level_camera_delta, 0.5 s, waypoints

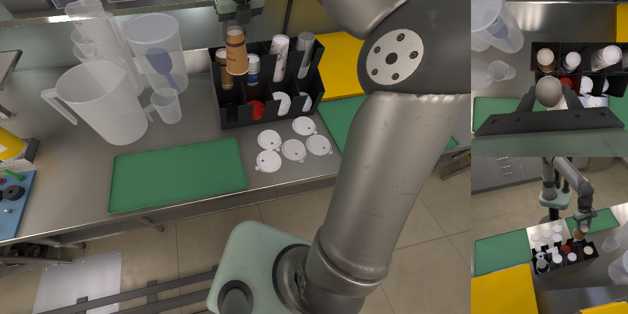R -2 313 581, -10 93 35, 95 -1 31, 53. Base. Head 20 60. Camera 672, 0 87 50, 100 0 0

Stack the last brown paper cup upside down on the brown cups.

R460499598516512506498 B500500500
